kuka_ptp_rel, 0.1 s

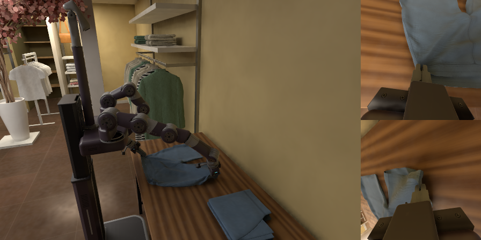R joints 19 99 -2 29 35 53 -38, 631 -281 71, 24 41 -88, 0 -91 -42, 3. L joints -7 64 72 89 1 -89 1, 268 167 37, 67 -6 -74, -10 -100 0, 5. Torso joints 863. Base. Camera 84 -1291 877, 29 89 -36, 95 -32 -1

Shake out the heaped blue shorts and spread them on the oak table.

R: PTP_REL {A1 -1.03, A2 -5.57, A3 3.38, A4 4.93, A5 -0.79, A6 -3.80, A7 -0.32}
R: GRIP(4.8)
L: PTP_REL {A1 0.26, A2 0.06, A3 0.01, A4 -0.06, A5 -0.19, A6 -0.02, A7 -0.17}
L: GRIP(0.0)
